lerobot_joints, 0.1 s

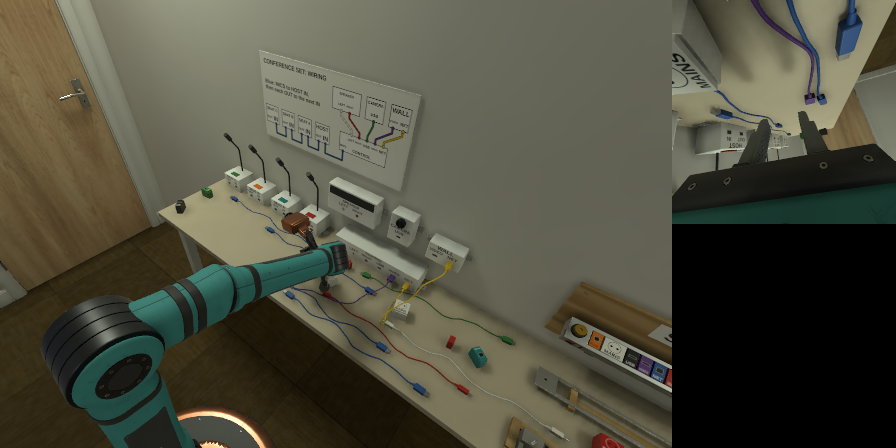R joints -8 0 117 52 66 -107, 613 237 67, 0 73 -68, -100 0 -1, 40. Base. Camera 180 -367 880, 53 54 -65, 74 -67 5
{"j1.pos": -7.7, "j2.pos": 0.0, "j3.pos": 117.3, "j4.pos": 52.2, "j5.pos": 66.0, "j6.pos": -106.9, "grip.pos": 36, "forward.pos": 0.0, "left.pos": 0.0, "turn_left.pos": 0.0}

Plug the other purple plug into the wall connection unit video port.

{"j1.pos": -11.6, "j2.pos": 1.4, "j3.pos": 116.1, "j4.pos": 50.1, "j5.pos": 72.6, "j6.pos": -112.1, "grip.pos": 36, "forward.pos": 0.0, "left.pos": 0.0, "turn_left.pos": 0.0}
